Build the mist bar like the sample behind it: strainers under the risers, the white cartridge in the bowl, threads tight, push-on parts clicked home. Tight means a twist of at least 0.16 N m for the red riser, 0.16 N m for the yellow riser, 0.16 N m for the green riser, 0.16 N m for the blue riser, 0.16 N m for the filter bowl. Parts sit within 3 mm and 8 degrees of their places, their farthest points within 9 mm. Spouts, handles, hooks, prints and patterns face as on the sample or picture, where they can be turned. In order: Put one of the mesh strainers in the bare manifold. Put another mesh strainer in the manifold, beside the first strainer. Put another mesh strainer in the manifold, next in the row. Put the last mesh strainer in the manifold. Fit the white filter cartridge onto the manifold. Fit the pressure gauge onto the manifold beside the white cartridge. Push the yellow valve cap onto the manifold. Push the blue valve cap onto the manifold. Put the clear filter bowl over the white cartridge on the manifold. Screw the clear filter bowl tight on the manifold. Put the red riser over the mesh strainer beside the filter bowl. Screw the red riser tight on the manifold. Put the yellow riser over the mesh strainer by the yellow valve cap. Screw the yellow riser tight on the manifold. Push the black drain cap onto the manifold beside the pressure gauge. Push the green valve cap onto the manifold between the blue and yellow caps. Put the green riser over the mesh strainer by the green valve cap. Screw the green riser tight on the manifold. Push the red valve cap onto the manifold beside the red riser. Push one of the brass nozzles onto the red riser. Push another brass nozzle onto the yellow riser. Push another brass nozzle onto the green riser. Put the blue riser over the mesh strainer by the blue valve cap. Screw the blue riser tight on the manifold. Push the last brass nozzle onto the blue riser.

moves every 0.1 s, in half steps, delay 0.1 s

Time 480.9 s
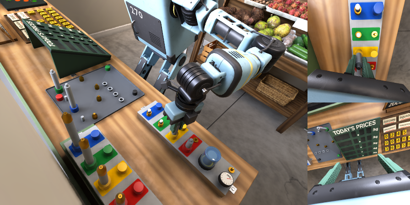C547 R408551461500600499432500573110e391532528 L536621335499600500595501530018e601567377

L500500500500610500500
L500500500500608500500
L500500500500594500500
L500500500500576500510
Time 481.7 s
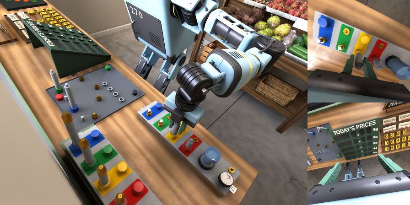C547 R408551461500600499432500573110e391532528 L536621335499600500579501439027e601567377

L500500500500470500500
L500500500500442500500
L500500500500416500500
L500500500500398500500e499494497
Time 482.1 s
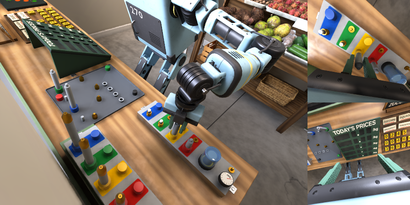C547 R408551461500600499432500573110e391532528 L536621335499600500596501473027e601567377

L500500500500392500500
L500498500500390500500
L500500500501390498500
L500500500501390498500
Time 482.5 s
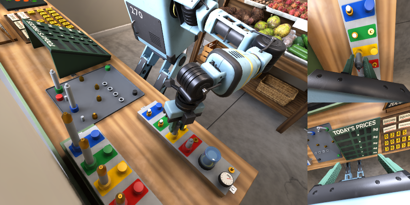C547 R408551461500600499432500573110e391532528 L536621335499600500586501551027e601567377

L500500500500390500500
L500500500498390499500
L500500500498390499500
L500500500500390500500
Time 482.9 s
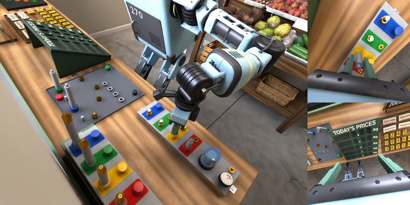C547 R408551461500600499432500573110e391532528 L536621335500600500522500597027e601567377

L500500500500390500500
L500500500500390500500
L500500500500390500500
L500500500500390500500
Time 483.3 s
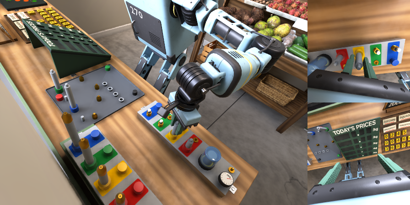C547 R408551461500600499432500573110e391532528 L536621335499600500444500583027e601567377

L500500500500390500500
L500500500500390500500
L500500500500390500500
L500500500500390500500
